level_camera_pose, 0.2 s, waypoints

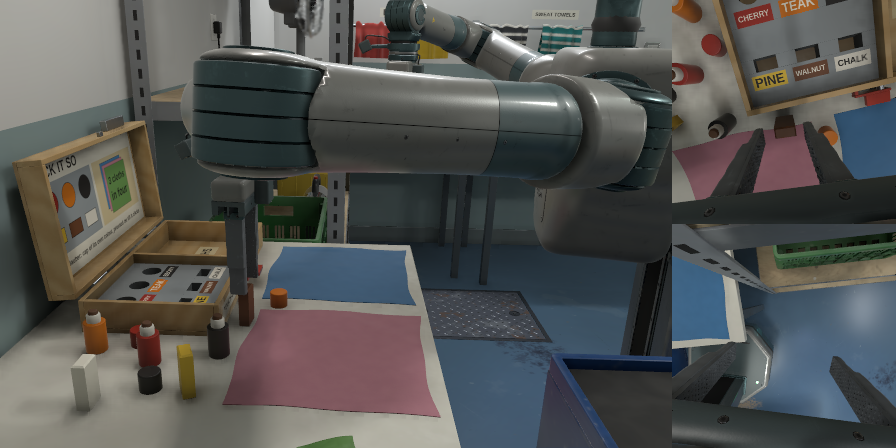R 146 208 1283, 0 100 0, 28 0 96, 128. L -135 349 804, 0 100 0, 12 0 99, 53. Base. Camera 426, 0 31 95, 100 -1 0
R536552571500600500528500596128 L466587451500600500512500599053 B500500500

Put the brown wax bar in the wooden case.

L466593451
